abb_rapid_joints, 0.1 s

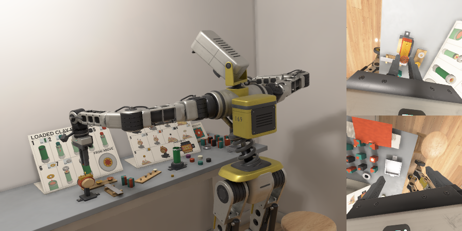R joints 128 79 -124 124 -83 89 -80, 340 -330 195, 0 0 -100, -84 -54 0, 110. L joints 82 94 -82 68 91 -91 -108, 303 659 167, 0 -1 -100, 99 12 0, 23. Torso joints 466. Base. Camera -1178 1025 645, 85 -48 -20, -50 -86 -8
T_ROB_R: MoveAbsJ [128.0,79.0,-124.1,123.9,-82.6,88.8,-79.9], vmax, fine, tool0;
T_ROB_R: g_MoveTo 110.0;
T_ROB_L: MoveAbsJ [82.3,93.7,-81.8,68.5,91.0,-90.9,-108.0], vmax, fine, tool0;
T_ROB_L: g_MoveTo 23.0;
Set_torso [465.8];
Set_base [0.0,0.0,0.0];

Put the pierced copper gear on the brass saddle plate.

T_ROB_L: MoveAbsJ [81.7,93.1,-82.1,67.0,90.6,-90.0,-109.3], vmax, fine, tool0;
T_ROB_L: g_MoveTo 0.0;
